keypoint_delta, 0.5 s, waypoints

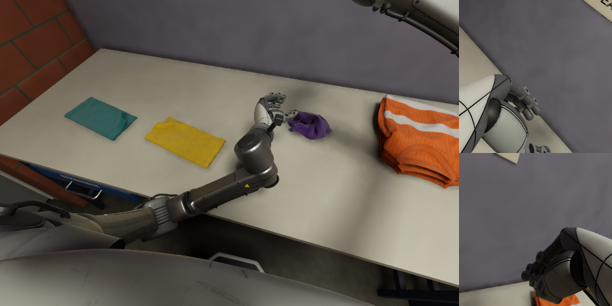R 346 173 557, 9 91 40, 79 -31 52, 0, tips 20 58 127, 29 55 136, 6 52 134, -11 55 131. L 179 404 459, 85 21 49, 50 0 -87, 49, tips 13 -19 134, 25 -83 135, 7 -84 135, -11 -84 131. Base. Head 12 55. Camera 1435, 0 82 57, 100 0 0

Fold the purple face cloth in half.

R506519498498501496497502497t498487502i500503501m501503501r500501500 L502498508499519486501512497t500500500i500500500m500500500r500500500 B500500500 E500500
